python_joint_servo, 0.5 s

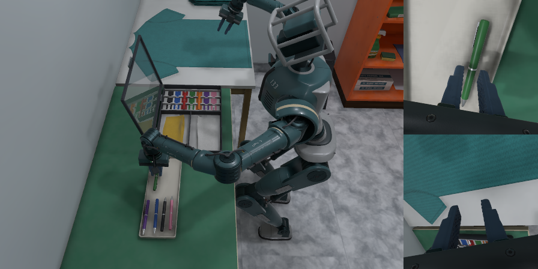R joints 103 97 -73 118 94 -96 -69, 361 -451 208, 39 -1 -92, -92 -1 -39, 30. L joints 96 49 -103 76 96 -82 -59, 545 336 33, 1 -1 -100, 100 9 1, 20. Torso joints 264. Base. Camera 262 1089 1148, 9 -66 -75, -99 -13 0
right.servo_j([1.805, 1.692, -1.282, 2.060, 1.637, -1.678, -1.208])
right.gripper.move(0.030)
left.servo_j([1.679, 0.859, -1.804, 1.330, 1.680, -1.428, -1.029])
left.gripper.move(0.020)
torso.move(0.264)
base.move(0.000, 0.000, 0.000)

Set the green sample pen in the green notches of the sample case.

left.servo_j([1.652, 0.861, -1.806, 1.333, 1.664, -1.398, -1.021])
